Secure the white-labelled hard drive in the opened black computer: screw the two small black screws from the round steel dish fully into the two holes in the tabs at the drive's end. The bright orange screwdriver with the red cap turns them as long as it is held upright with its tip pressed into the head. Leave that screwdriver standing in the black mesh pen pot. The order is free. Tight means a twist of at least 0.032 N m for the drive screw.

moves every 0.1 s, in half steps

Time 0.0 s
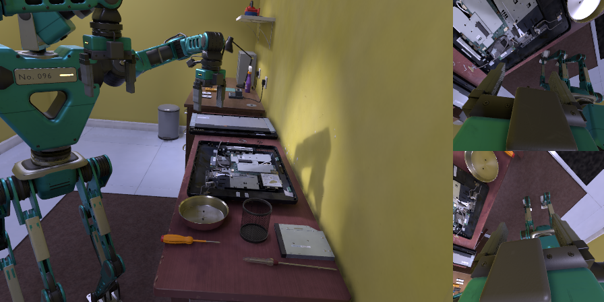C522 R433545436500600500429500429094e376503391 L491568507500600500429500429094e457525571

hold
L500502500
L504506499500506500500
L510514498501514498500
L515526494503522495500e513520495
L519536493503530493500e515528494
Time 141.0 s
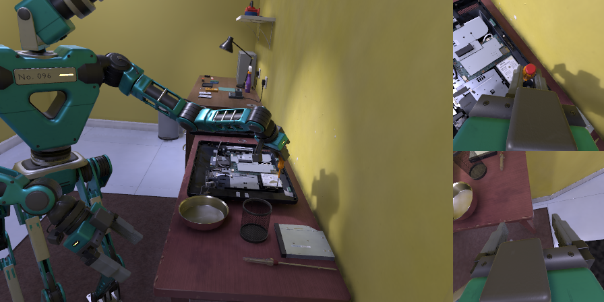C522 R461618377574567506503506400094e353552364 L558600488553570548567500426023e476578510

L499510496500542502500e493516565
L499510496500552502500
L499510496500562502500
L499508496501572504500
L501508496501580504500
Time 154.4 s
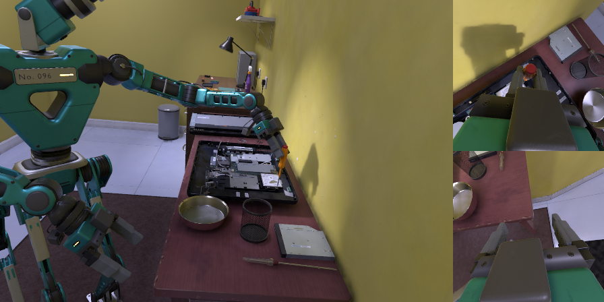C522 R461618376574567506503506400094e353552364 L558598485554571456436501423023e470569553

L503494503498424500500
L501498506498414500500
L499500506500406500500
L499500504500402500500
L499500504500406498500
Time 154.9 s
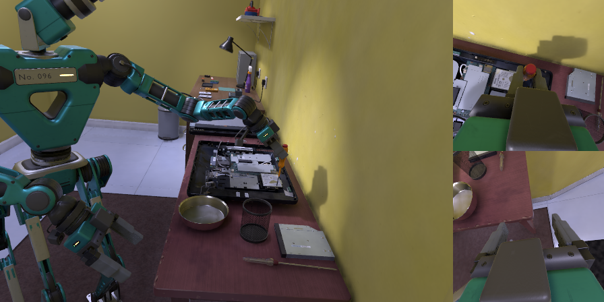C522 R461618377574567506503506400094e353552363 L558598486570571511516500401023e473579537

L497502505500416498500
L497502505500426500500
L499502502502440501500
L498500500502454500500
L498500500500464500500
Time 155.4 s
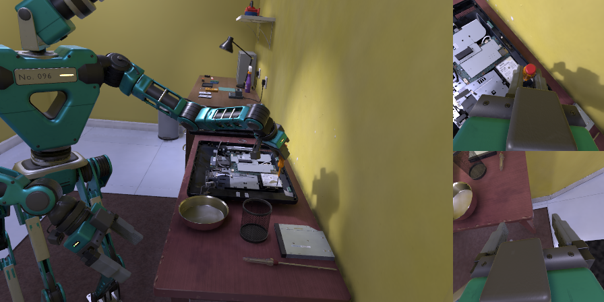C522 R461618376574567506503506400094e353552363 L558598487552571548568500427023e477578511

L500502500500472500500
L500500500500484500500
hold
hold
L500502500500500500500
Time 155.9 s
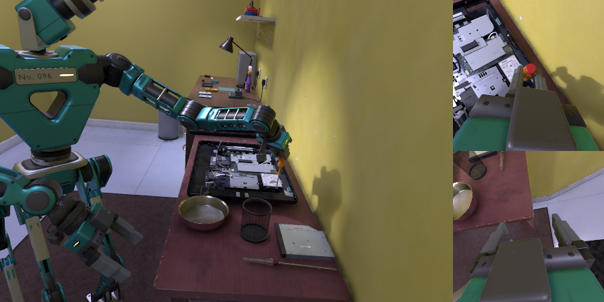C522 R461618376574567506503506400094e353552363 L558598487546571553575500434023e478575505

hold
hold
L500502500
L500506500
L502506501
L503506503500502500500
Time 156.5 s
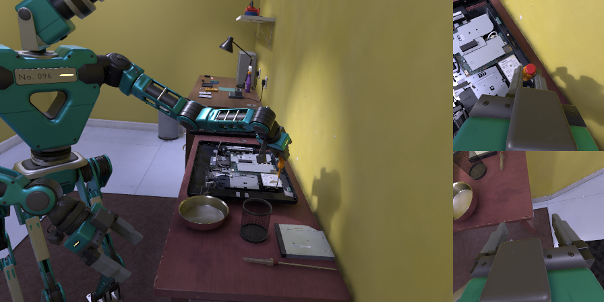C522 R461618377574567506503506400094e353552364 L558599487546571554576500434023e477575505

L500508502500510500500
L500510498500518500500
L500510498500524500500
L500510498499532502500
L499510496499542502500
